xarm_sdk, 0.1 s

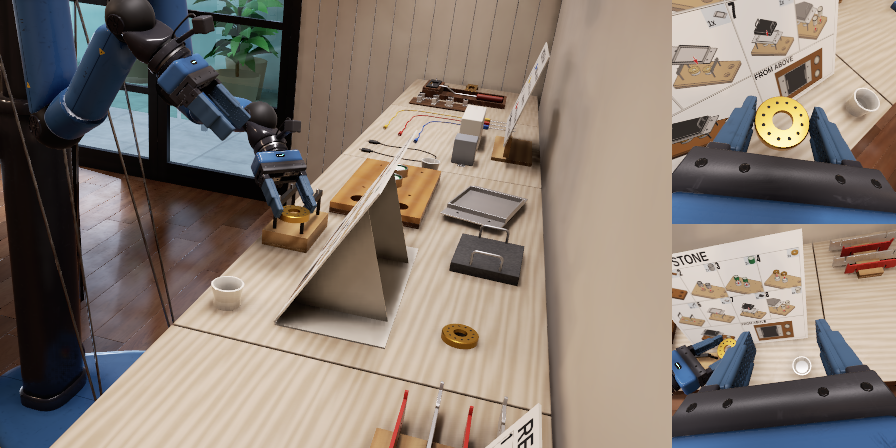R 497 -313 322, 77 6 -64, 7 -100 0, 70. L 555 -127 124, 59 -59 -56, -71 -71 0, 61. Base. Camera 905 -1293 603, -20 90 -38, 96 26 10
right.set_servo_cartesian([496.9, -313.1, 321.7, -180.0, -50.1, 4.2])
right.set_gripper_position(637)
left.set_servo_cartesian([554.8, -127.0, 123.9, -179.9, -56.0, -45.1])
left.set_gripper_position(555)
base.move(0.0, 0.0, 0.0)

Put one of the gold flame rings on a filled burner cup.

right.set_servo_cartesian([496.8, -313.0, 322.0, -180.0, -50.1, 4.2])
left.set_servo_cartesian([567.9, -77.7, 139.7, -180.0, -56.0, -39.9])
left.set_gripper_position(468)
base.move(-0.2, -0.1, 0.0)
